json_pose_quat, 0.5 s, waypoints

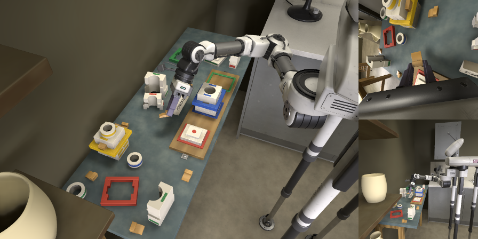R 665 60 113, 17 58 -80, 48 -76 -45, 25. Base. Camera 356 678 830, 27 -61 -74, -92 -40 0
{"arm": {"position": [0.665, 0.060, 0.113], "rotation": [0.277, -0.925, -0.212, -0.153], "gripper": 0.025}, "base": [0.000, 0.000, 0.000]}

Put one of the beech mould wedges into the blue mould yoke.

{"arm": {"position": [0.634, -0.015, 0.156], "rotation": [0.387, -0.915, 0.115, -0.016], "gripper": 0.000}}
